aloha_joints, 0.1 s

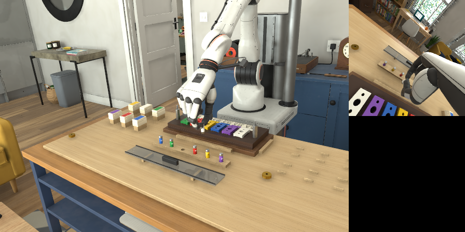R joints -10 -2 120 -23 30 14, 601 88 936, 1 -1 -100, 100 -1 1, 0, tips 24 52 154, 26 79 157, 9 64 89, -14 61 80, -31 59 73. Torso joints 407. Base. Camera 1372 618 1358, -71 -60 -37, -62 78 -7
[-0.171, -0.032, 2.087, -0.403, 0.521, 0.248, 0.00, 0.024, 0.052, 0.154, 0.026, 0.079, 0.157, 0.009, 0.064, 0.089, -0.014, 0.061, 0.080, -0.031, 0.059, 0.073, 0.407, 0.000, 0.000, 0.000]

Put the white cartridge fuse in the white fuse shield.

[-0.276, -0.134, 2.161, -0.513, 0.575, 0.394, 0.00, 0.028, 0.077, 0.140, 0.032, 0.053, 0.140, 0.009, 0.064, 0.089, -0.014, 0.062, 0.079, -0.031, 0.059, 0.073, 0.407, 0.000, 0.000, 0.000]
